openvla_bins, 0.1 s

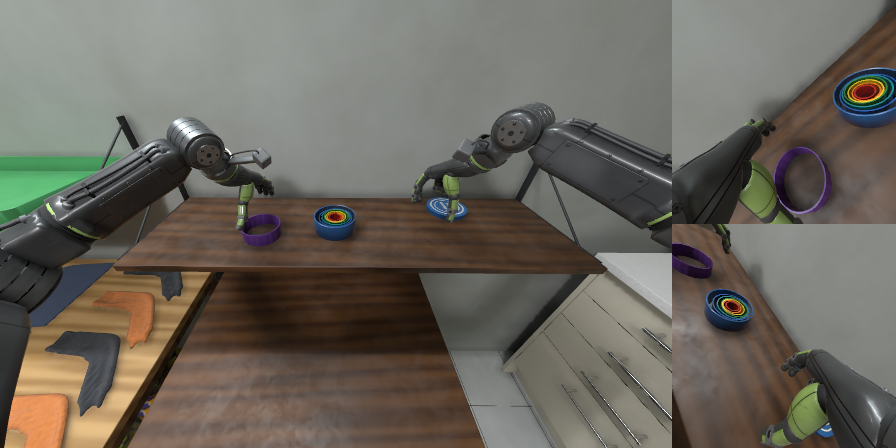R 233 -41 538, 0 82 57, -47 -50 72, 83, tips 15 -2 124, 24 96 125, 6 96 125, -10 40 66, -22 39 59. L -197 -30 564, 1 82 57, -15 57 -81, 96, tips 15 36 107, 21 -129 107, 4 -130 109, -12 -129 105, -31 -121 88. Base. Head 0 35. Camera 1443, 0 -82 -58

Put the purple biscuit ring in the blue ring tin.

128 128 128 128 128 128 219 128 128 128 128 128 128 128 128 128 128 128 128 128 128 128 128 129 129 128 128 128 255 128 123 132 128 133 132 128 133 132 128 133 132 129 131 132 128 128 128 128 128
